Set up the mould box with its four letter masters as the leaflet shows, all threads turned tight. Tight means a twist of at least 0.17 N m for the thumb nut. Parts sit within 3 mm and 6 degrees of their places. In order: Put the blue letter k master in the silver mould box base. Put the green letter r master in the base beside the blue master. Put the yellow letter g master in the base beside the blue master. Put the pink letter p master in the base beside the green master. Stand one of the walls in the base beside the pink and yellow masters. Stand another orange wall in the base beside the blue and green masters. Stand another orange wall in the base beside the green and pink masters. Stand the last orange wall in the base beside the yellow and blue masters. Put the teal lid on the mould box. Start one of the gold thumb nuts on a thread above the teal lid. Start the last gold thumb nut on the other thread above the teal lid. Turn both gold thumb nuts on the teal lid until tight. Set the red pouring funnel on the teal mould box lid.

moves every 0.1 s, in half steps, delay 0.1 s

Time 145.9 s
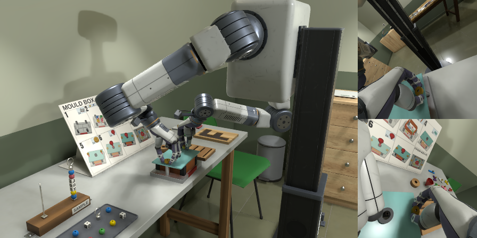C517 R507625557499600500452499588016t516531624i524561626m506563625r490543556l478542551e600593555 L490625523500600500403500523017t515469624i524437626m506438625r490458556l478458551e460555455

R502500500500478498500t499504499i499498499m500497499 L500498500500482500500t500495499i500503499m500502499
R502500500500442498500t500499500i500501500m500501500 L500500500500448500500t500501500i500499500m500499500
R502500500500408498500t500497500i500503500m500503500 L500500500500412502500t500503500i500497500m500498500
R502500500500386498500t499496500i500504500m500505500e535446653 L500500498500390502500t500505500i499495500m500496500e510506396
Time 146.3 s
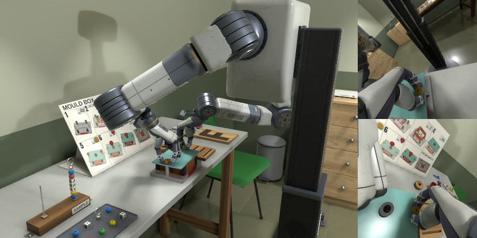C517 R508625557499600500433500574019t517529624i524562626m507563626r490543556l478542551e603592560 L490625523500600500400500501020t515471624i524436626m506436626r490458556l478458551e460555451

R500500498500380498500t498495500i500507500m500505500r500498504l500498502 L500500498500384500500
R500500498500380500500t499497500i499506500l500499503 L500500500500382500500t500502500m500498500
R500500498498380500500t499499500i500503500r500498507l501498506 L504500500502382498500i500498500m500498500r500502502l500501501e547530405
R500500500498384500500l500500504 L504498500502388500500r500502506l500501503e572556414
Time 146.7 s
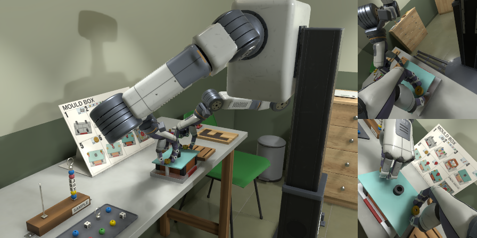C517 R508625557500600501400500504030t516524624i524570626m507569626r490541559l478540554e607580589 L490625523500600499429499430027t515475624i523432626m506433626r490458556l478458551e463557432

R502500502498388500500i500499500l500500502 L504500498502392500500l500501503
R502500502498394500500r500500502l500500502 L500500498500394500500l501501506e588566450
R500500504498396500500r500500502 L500500500502394500500i500501500r500500502l500500503
R498500504498396500500r500500502 L500502500500396502500r500500502l500500503
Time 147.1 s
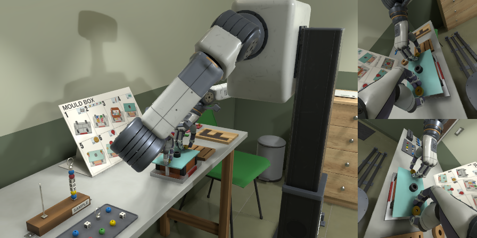C517 R508625557500600501423501436029t515525624i524569626m507569626r490541564l478540558e598564611 L490625522501600499494500400029t515475624i523431626m506431626r490460562l478460556e477567418

R498498504498390500500r500500502l500500501 L502500502500392502500r500500502l500500502
R500498502498388498500 L502500502500388502500r500500502
R498498500498384498500 L502500500500384502500r500500502
R498498500498380500500l501499501 L502500500498382502500r500500502e631566582
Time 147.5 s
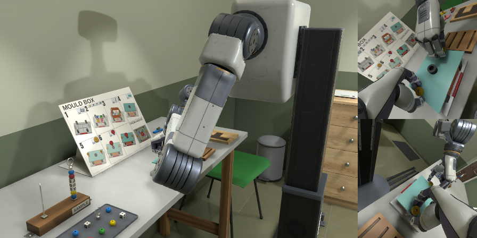C517 R508625557500600501485501401029t515525624i524569626m507569626r490541566l478540559e582558615 L490625523501600501562500422028t515475624i523432626m506431626r490460564l478460559e499583419

R498498500498378500500 L502502500498380502500l501501501
R498498502500400498500 L502500500498400502500e580534592
R498498502500442498500 L504500500498442502500
L502500500498480502500
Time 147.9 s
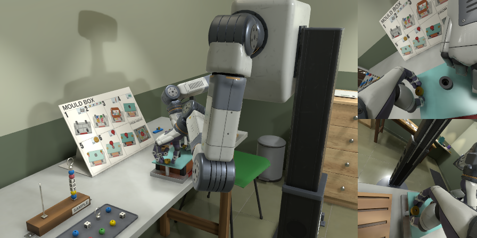C517 R508625557500600500554500416029t515525624i524569626m507569626r490541566l479539560e563558611 L490625522500600501598500482028t515475624i523432626m506431626r490460566l479461560e522593434

R500500500500496500500
L502500500
R502500500500500500500t500505500i500494500m500495500 Lt500496500i500506500m500506500
R502500500500506500500 L500500500500506500500
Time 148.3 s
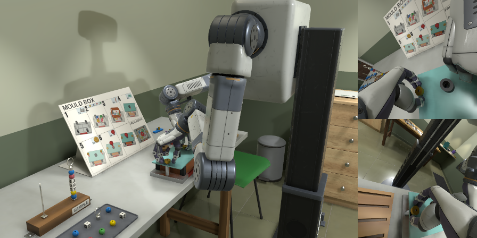C517 R508625557500600500557500418029t515525624i524569626m507569626r490541566l479539560e560558610 L490625523500600500599500485028t515475624i523432626m506431626r490460566l479461560e523594437

R502500500500510500500t500505500i500494500m500494500 L500500500500510500500t500496500i500507499m500506499
R500498500500514500500t499500500i500494500m500494500 L500500500498514500500t500496500i500507499m500506499
R500498500500514500500t500499500i500494500m500497500 L500500500500514500500t500501500i500502500m500506500
R500500500500514500500t500502499i500498499 L502500500500516498500t500496499i500503499m500502499
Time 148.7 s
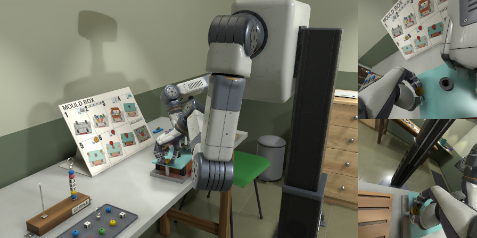C517 R508624557500600500550500413019t515527625i524561626m507563626r490541566l479539560e562558611 L490625523500600500597500477019t515472625i524438626m506439626r490460566l479461560e521593435

R500500502500520500500t501508498i499498498m499497498r500500499l500500499 L502500500500520498500t501490497i499505498m500502498r500500497l500500498
R500500502500554500500t501513497i499496498m499494497r500500497l500500497 L502500500500554500500t501485496i499508497m500504497e445480451
R500500500500596500500t502514497i499494498m499493497l501500497 L502500500500594500500t501489497r500500497l501500497
R502500500500622500500m500493497r500500497 L500500500500622500500t501492498i499506498m500504499r500500497
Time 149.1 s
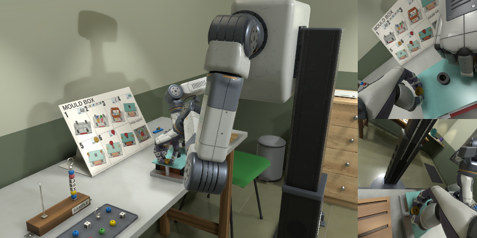C517 R508625557500600500527500404017t515530624i524561625m506562626r490540564l479539558e566559612 L490625523500600500589500454017t515470624i524438625m506439625r490460564l479461558e516592431

R502500500500626502500t502513497i498492498m500492497r500500497l501501497 L502500500500628498500t501491497i498507498m500504498r500500497l501499497e361418428
R502500500500618502500t502513496e602504504 L502500500502620498500t502489497m500505498r500500497
R502500500498610502500r500500497l500500498e597522483 L500500498502610498500t502487497i499508498r500500497l500500498
R504500500500606502500r500500497l500500498 L500500498500604498500l500500498
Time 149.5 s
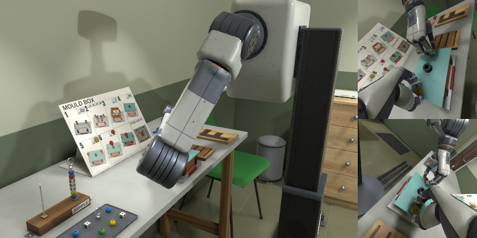C517 R508625557501600500441501419016t514530624i524561626m506562626r491540561l479540555e591560614 L490625523499600500517500401017t515470624i524437626m506439625r490460560l479460554e485574416

R504500500500606502500 L500500500500604498500r500499497l500500498
R502500498500604500500r499501497l500501498e569564429 L500500500500604498500i498509497l500499498
R502500498500606500500 L500500500500604498500
R502500498502608500500 L500500500500606498500
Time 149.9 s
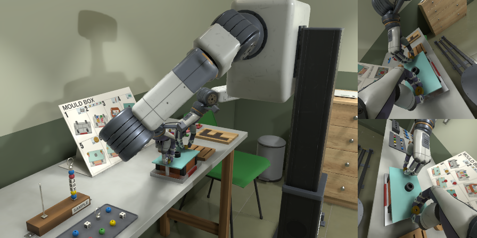C517 R508625557500600499405500468016t514531624i524561626m506562626r490541558l479540552e602567607 L490625523499600500457500410016t516469624i524437626m506439625r491459557l479460552e471562421

R502500498502614500500t504513496r500501499l500501499 L500500500498614498500t500489496r499499499l500499499
R502500498502622500500 L500500498498622498500
R502500498502630498500e482582323 L502500500498630500500
R502500498502630498500t503512497i498492497r500501499 L502500500500630500500t500489497r500498499
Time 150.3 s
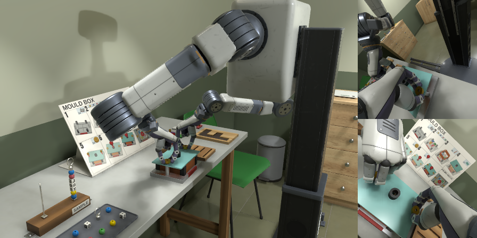C517 R508625557499600499411500545016t515531624i524561626m506562626r490542557l478541551e608585580 L490625523500600500406500466016t516469624i524437626m506439625r490458556l478459551e462557437

R502500498502604498500e448538377 L500500500500604500500
R502500498502558498500 L500498500498558498500
R502500498
hold
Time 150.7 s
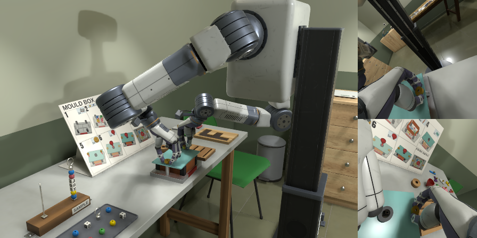C517 R508625557499600500450500587016t516530624i524561626m506562626r490542556l478541551e601593556 L490625523501600500403501524016t515469624i524437626m506439625r490457556l478459551e461555455

hold
hold
R502500498500494500500t500510498i499493498m500495498 L500500498500494500500t501491498i499507498m500504499
R502500498500482500500t500503499i500498499m500498499 L500500498500482500500t500497499i500502499m500501499
R502500498500446498500t500499500i500501500m500501500e526484569 L500500498500446502500t500501500i500499500m500499500
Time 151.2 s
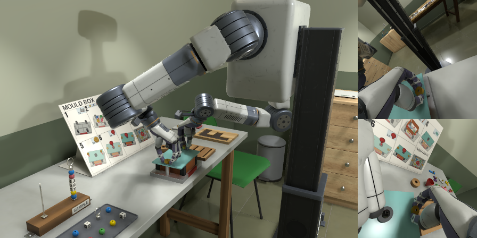C517 R508625557499600500448499586016t516530624i524561626m506562626r490542556l478541551e601593557 L490625523501600500402501521017t515470624i524437626m506438625r490457556l478459551e461556454

R500500498500410498500t500497500i500503500m500503500 L500500498500410502500t500503500i500497500m500497500
R500500498500388500500t500495500i499505500m500505500e535444653 L500500498500388500500t501504500i500495500m500496500e508506394
R500500498498384500500t499494500i499507500m500507500r500500503l500500503 L500500500502384500500
R502500500498384500500t499497500i499505500m500504500r500499504l500499503 L500500500502384500500t500501500
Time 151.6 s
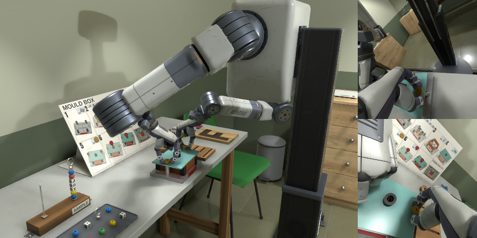C517 R508625557500600501414500551023t516527624i524565626m506565626r490542556l478541551e606588575 L490625522500600499404500473023t515473624i524434625m506435625r490457556l478459551e461557442

R500498502498386500500i500502500r500500505l501498506 L502498500502386500500i500498500m500498500e539520408
R500498502498388500500t499501500i500499500r500500504 L504498500502388498500t500501500i500499500r500501502l501502503e568550415
R500498502498392500500r500500503l500500503 L504498500502392500500m500498500r500502506l500502505e589568430
R500498502498394500500l500500502 L500500498502394500500r500502504l500501504
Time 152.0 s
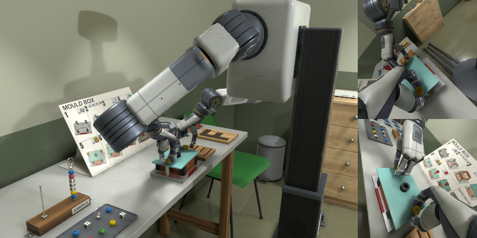C517 R508625557501600501403501476030t515524624i524569626m506569626r490542562l479539557e604571603 L490625523500600499450499414027t515474624i524431625m506432625r490457556l479459552e469561424

R498498502498398502500r500500502l500500502 L500500500502396502500r500502506l500500502
R498500504498396500500e426464534 L500500502500394502500r500501505l500500502
R498500502498392500500 L502500502500390502500
R496498500498388500500r500499501 L500498502500388502500
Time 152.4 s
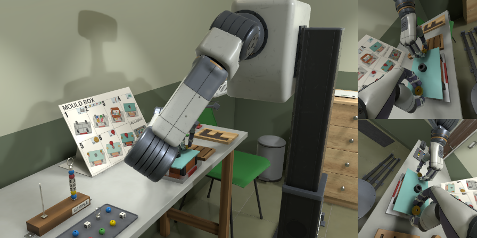C517 R508625558500600501441501419029t515525624i523568626m506569626r490542564l479539559e591559615 L490625522501600499518499402029t515475624i524431625m506431625r490460563l478460556e487575416

R496498498498384500500 L502498502500384502500r500500501l501500502
R498498498498384498500 L500498502500382502500
R498498498498380498500r500499501 L502500500500380502500e628554595
R498498500500398498500 L502500500500396502500l500500501e586532589
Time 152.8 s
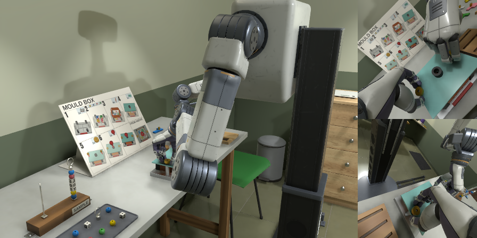C517 R508625557500600500513500401029t515525624i523568626m506569626r490541565l479539559e573559614 L490625523501600500581499441029t515475624i524431625m506431625r490460566l479461558e512590426

R498498500500438500500 L502500500500438502500
R498500500
hold
hold
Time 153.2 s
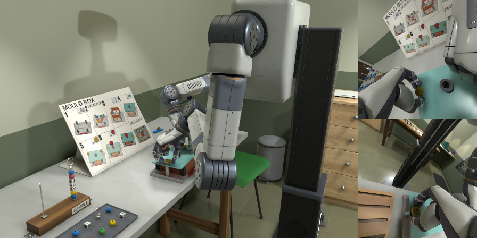C517 R508625558500600500557500418029t515525624i523568626m506569626r490540566l479539559e561558610 L490625523500600500599500485029t515475624i524431625m506431625r490460566l479461559e524594437

R500500500500506498500t500504500i500495500m500495500 L500500500498506500500t500498500i500504500m500503500
R500500500500512498500t500505500i500494500m500494500 L500500500498510500500t500496500i500505500m500505500
R500500500500514500500t500505500i500494500m500494500 L500500500500514500500i500505500
R500500498500514500500t500505500i500493499m500494499 L500500500500514500500t500497500i500505500m500505500
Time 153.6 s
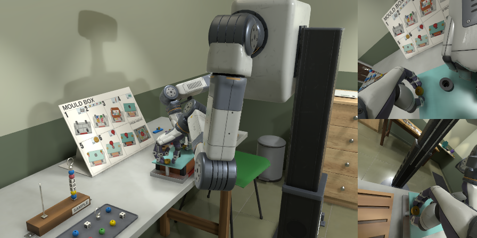C517 R508625557500600500554500416022t515528624i523565626m506565626r490540566l479539559e561558610 L490625522500600499598500482024t515473624i524434625m506434625r490460566l479461559e523593436

R500500498500514500500t500499500i500493500m500498500 L500498500500516500500t500497500i500506500m500505500
R500500500500522500500t500505499i500497499m500497499 L500500500500522500500i499501500m500502500
R502500500502558500500t501512497i499496498m500496498r500500497l500500498 L500500500500558498500t500499500i499503499m500501499e440480447
R502500502502598500500i499497498l501500497 L500500500500598498500t501493498i499505498m500503498r500500498l500500499
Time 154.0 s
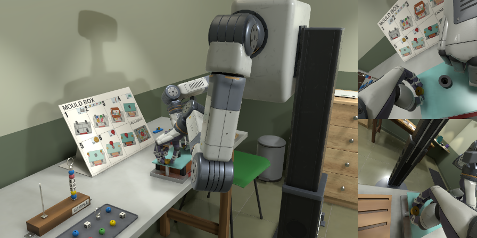C517 R508625557500600500541500409018t514528625i524561626m506562626r490540566l479539559e567559612 L490625523500600499594500467019t515471624i524437626m506438626r490460566l479461559e517592431

R502500500500622502500t502511497r500500497 L500500500502624498500t501489497i499507498m500506498r500500497l501500497
R502500500500628502500t503513497i499493499m500494498r500500497l501501498 L502500500502626498500t501487497i499507498m500506498e359418427
R502500498500622502500t503514496i498492498m500492497r500500497l500500498 L502498500502620498500t500488497r500500497
R502500500498612502500t504515496i498491497r500500497l500500498e592520485 L500500500502610498500r500500497l500500498
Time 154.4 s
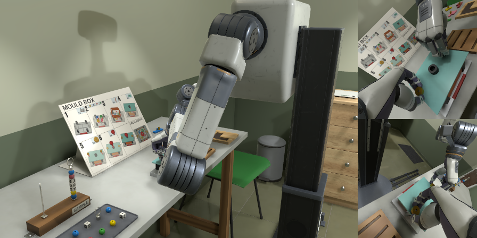C517 R508625557500600501473501404016t514530624i524561626m506562625r490540562l479540556e583559615 L490625523500600499551499414016t516470624i524438625m506438625r490460563l479460557e498582419

R502500500500606502500r500500497l500500498 L500500500502606498500l500500498
R502500500500604502500l500501498 L500498498500604498500r500500497l500500498
R502500498500604500500r500501497l500501498e569566427 L500500500500604498500l500499498e417436543
R502500498500606500500 L500500500500606498500m500506497r500499497l500499498
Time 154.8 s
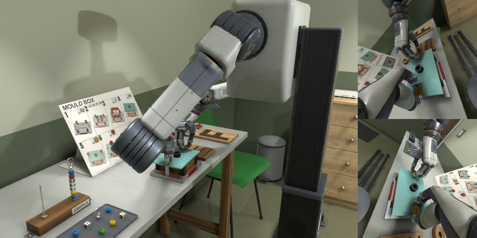C517 R508625557501600500416501446016t514531624i524561626m506562626r491540559l479540554e598564610 L490625522500600500481499402016t515469624i524438626m506438625r490460560l479460554e475566419

R502500498502608500500 L500500500500606498500
R502500498502616500500r499501499l500501499 L500500500500614498500l500499498
R502500498502622500500e507590338 L500500500500622498500i498507498r499499499
R502500498502630500500 L500500500500628500500
